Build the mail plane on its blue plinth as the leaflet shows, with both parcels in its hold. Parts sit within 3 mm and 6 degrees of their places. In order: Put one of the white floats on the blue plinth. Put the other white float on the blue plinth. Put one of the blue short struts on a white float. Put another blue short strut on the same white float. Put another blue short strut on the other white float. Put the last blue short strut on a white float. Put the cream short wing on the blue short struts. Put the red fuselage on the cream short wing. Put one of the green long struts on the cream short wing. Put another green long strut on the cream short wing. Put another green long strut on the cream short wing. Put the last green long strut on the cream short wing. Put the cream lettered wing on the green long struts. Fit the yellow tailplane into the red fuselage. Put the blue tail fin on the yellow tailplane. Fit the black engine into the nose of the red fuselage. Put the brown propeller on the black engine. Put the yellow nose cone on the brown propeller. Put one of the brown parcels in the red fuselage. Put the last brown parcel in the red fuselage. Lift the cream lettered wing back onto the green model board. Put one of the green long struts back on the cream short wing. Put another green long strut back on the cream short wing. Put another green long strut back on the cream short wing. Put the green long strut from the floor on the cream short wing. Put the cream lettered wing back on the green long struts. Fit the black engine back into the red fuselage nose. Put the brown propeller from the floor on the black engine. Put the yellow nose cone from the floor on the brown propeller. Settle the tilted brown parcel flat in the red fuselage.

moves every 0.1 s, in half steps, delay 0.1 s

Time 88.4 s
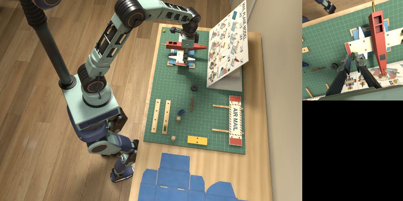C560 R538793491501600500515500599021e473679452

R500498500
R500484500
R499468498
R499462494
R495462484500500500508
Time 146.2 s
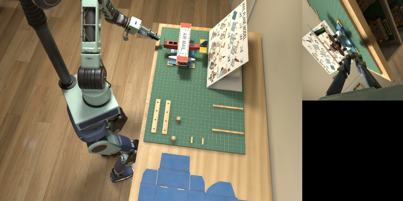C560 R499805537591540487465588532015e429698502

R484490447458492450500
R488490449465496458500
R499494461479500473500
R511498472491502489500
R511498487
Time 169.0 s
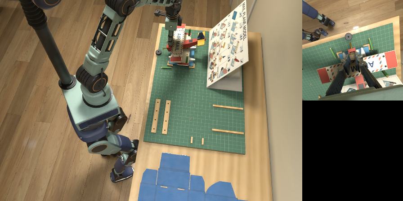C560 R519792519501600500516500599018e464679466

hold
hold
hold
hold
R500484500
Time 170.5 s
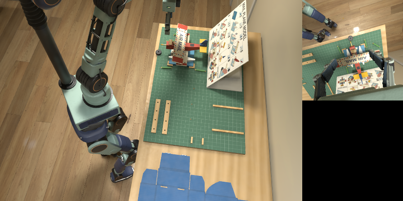C560 R515762520501600500515500599110e455672459

hold
hold
hold
hold
hold
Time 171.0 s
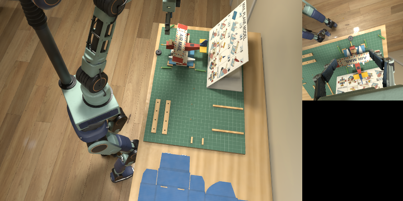C560 R515762520501600500514500599110e455672459

hold
hold
hold
hold
hold
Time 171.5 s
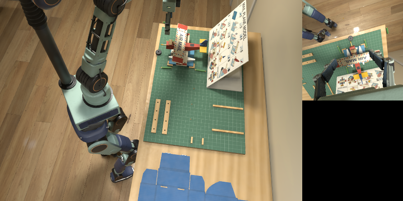C560 R515762520501600500514500599110e455672459

hold
hold
hold
hold
hold
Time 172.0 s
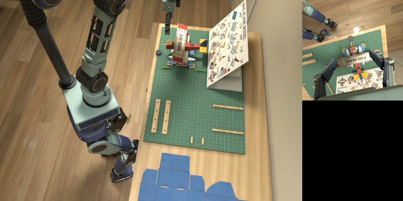C560 R515762520501600500514500599110e455672459

hold
hold
hold
hold
hold
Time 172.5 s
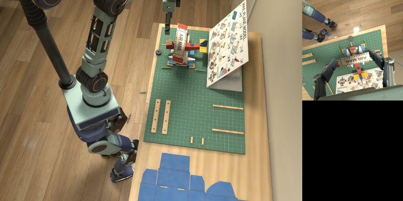C560 R515762520501600500514500599110e455672459

hold
R502502499500500500470
R509506495501492502500
R517510490502482503500
R522516487501468506500
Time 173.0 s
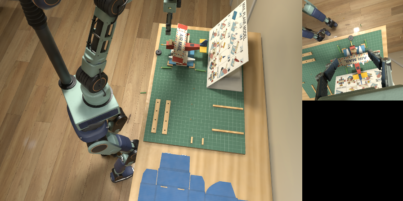C560 R516763519500600500510500599097e455673459

R524522485502452508500
R527528486505442509500
R526528484506438510500
R526526484506436510500
R526526484508434509500
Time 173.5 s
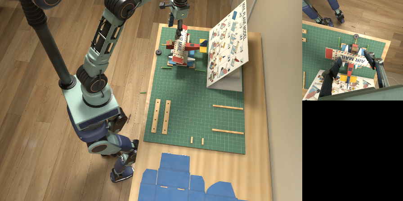C560 R524770515490600502456494590080e467677459

R527526483511434507500
R527526483512436509500
R526526484512436509500
R526530484514436508500
R522528487514442508500
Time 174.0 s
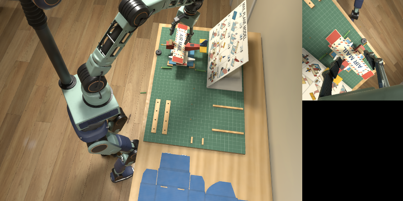C560 R530777511481598504416482551080e476683457

R521528488513448506500
R511532491511464503500
R501532495505480501500
R499520498
hold
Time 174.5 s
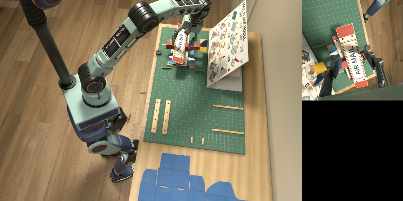C560 R534785508475597504405475516080e485689455

R500500500
hold
R500504500
R496516500
R489530502
R490532503501500497500
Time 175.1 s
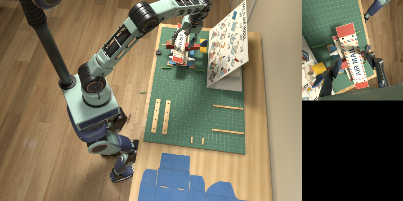C560 R533787508476597504405475517080e486690455

R494524501499500498475
R497512499500500500500
hold
hold
hold
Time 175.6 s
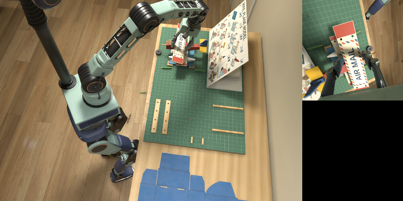C560 R532792509476597504404476517060e486690455

R500500500500500500494
R500496500
R502482499
R504470495
R502468473
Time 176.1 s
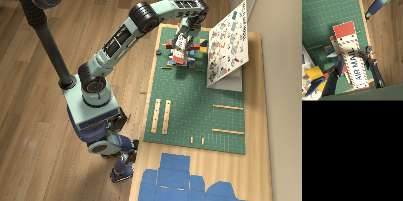C560 R532790509476597504404476517059e485689455

R498474447499500498500
R497482418501500497500
R497490394500500496500
R500496381499500494500
R505500378497498495500
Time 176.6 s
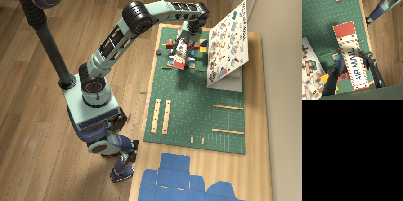C560 R532785491479598505404478517059e479681445

R512506381497498495500
R520510378498500492500
R524512382498500492500
R530516384498498492500
R540522385498498492500
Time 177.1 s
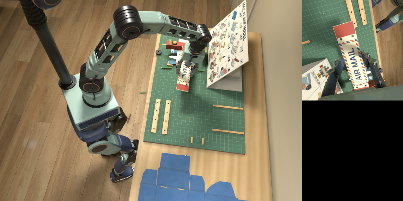C560 R536787458485599503402485516059e472675433

R546524388498500492500
R553526395498500492500
R561530400498500492500
R568536405497500490500
R577540411497498490500
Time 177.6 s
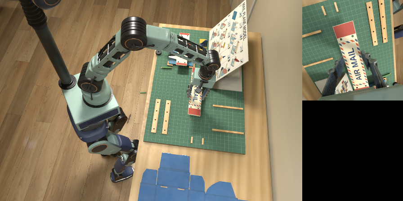C560 R551795424493600501402492516059e482682421

R583542424497498490500
R588546433498500492500
R587550447498500492500
R579552461499500494500
R553546479500500496500
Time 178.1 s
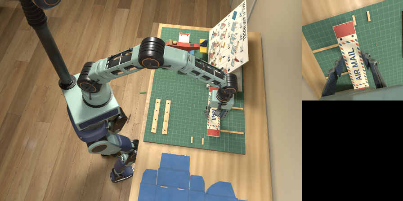C560 R574807406498600499401498515059e498701414

R526536493
R510518501
R502504503
hold
hold
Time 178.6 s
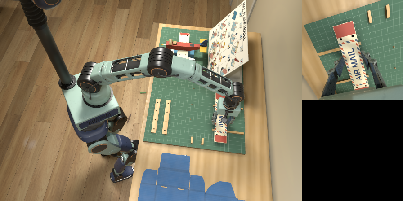C560 R579814404500600499401500515059e501705413

R500500500
R500504500502500499500
R500508500
R500510500
R500508500
R500506500
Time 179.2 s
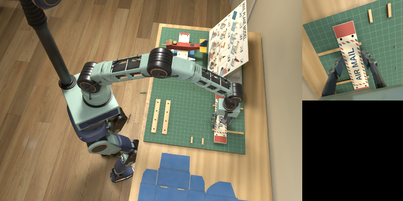C560 R579815404500600500401500515059e501706413

R500504500
hold
hold
R498500501499500498513
hold
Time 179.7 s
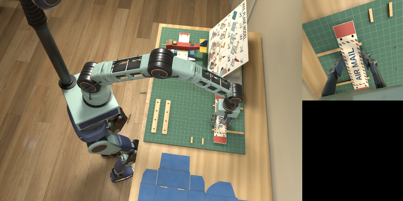C560 R579816404500600500401500515059e502706412

R500500500500500500500
hold
R500498500
R498484501
R497470507500502500460
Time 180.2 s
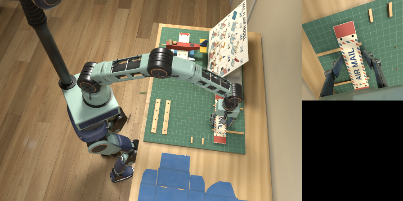C560 R579816404501600500401501515072e501706413

R486466527500508496500
R474470553498518489500
R463478578499536479500
R458484593500552472500
R457490599503558470500
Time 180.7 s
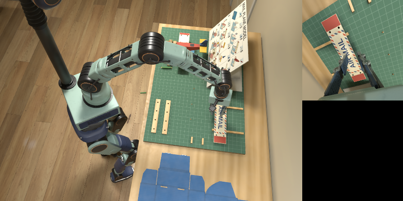C560 R573808417513599498407512535032e493693420

R459494598507558470500
R461498594510558470500
R463498593514556473500
R468498590515552475500
R471500588516550476500e450496596
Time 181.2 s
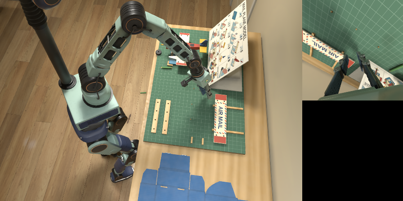C560 R561807446540591492450529582032e474679450

R471500588519548477500
R473500587521546478500
R477500589523544477500
R477502601527550474500
R477504605528548476500
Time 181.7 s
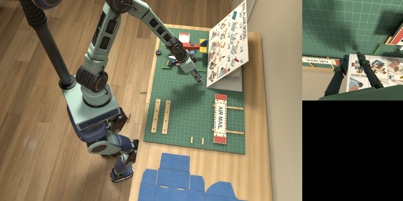C560 R555807468554583490492517598032e461682472

R483506604524538478500
R492512587518526484500
R503520555509514492500
R512522523
R509514506
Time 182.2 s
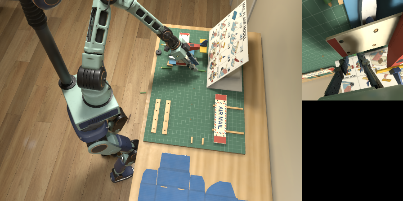C560 R553810489563577487520500598032e444696497

hold
hold
hold
R509512499501498502500
R518524499
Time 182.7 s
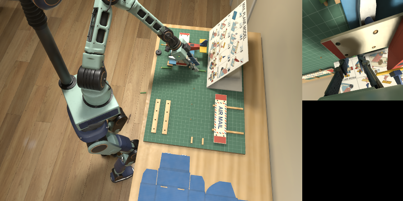C560 R554811490563577488519500598032e445697498

R520526498503500501500
R513520499503500501477
R508508498
hold
hold
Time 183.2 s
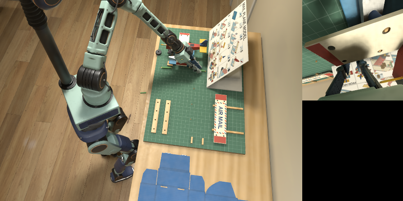C560 R557816489562578489519499598013e452700498

R500500500500500500496
hold
R500496500
R500480500
R496458500504500502500
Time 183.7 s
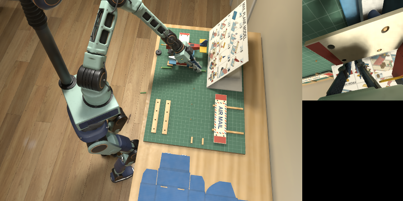C560 R557815489562578489519499598011e452699497

R481432500517506513500
R468414498532514522500
R459410502546520533500
R454414514553524541500
R456414531553526545500
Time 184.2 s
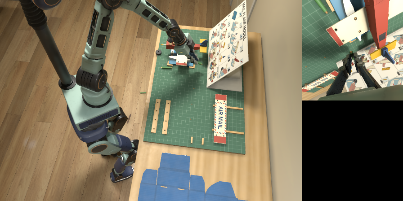C560 R549793490543590509536474590011e453675467

R459420548551526549500
R468438571549528550500
R478454588547528554500
R490478600544526557500e567536525
R504498603541524557500
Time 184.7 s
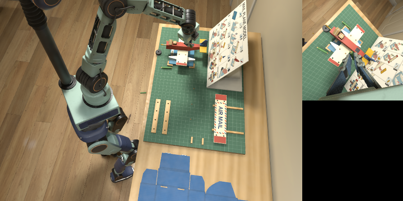C560 R541778509506590543571466562011e462676460

R513516602541524559500
R519530596537524562500
R522544587533522557500
R524554574527518549500
R516556549517512532500
